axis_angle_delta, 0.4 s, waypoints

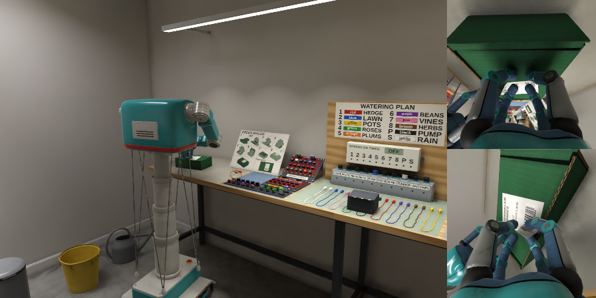R 407 67 948, 75 3 -66, -57 53 -63, 21, tips 0 -17 123, 17 0 123, 0 17 124, -18 0 123. L 471 130 940, 0 -44 -90, 73 62 -30, 22, tips 0 18 123, 18 0 123, 0 -17 123, -18 0 123. Base. Camera -1503 -1261 1454, 86 47 -20, 48 -88 -2

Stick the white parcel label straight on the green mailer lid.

right position: -0.3 0.3 -0.3; gripper: 0.4; thumb: 0.0 0.5 -0.1; index: -0.7 0.0 -0.2; middle: 0.0 -0.8 -0.3; ring: 0.7 0.0 -0.2
left position: -0.2 0.0 -0.4; rotation: 0.19 0.98 -0.05 0.5; gripper: 2.6; thumb: 0.0 0.3 0.2; index: 0.0 0.0 0.0; middle: 0.0 0.0 0.0; ring: 0.0 0.0 -0.1
base: 0.0 0.0 0.0
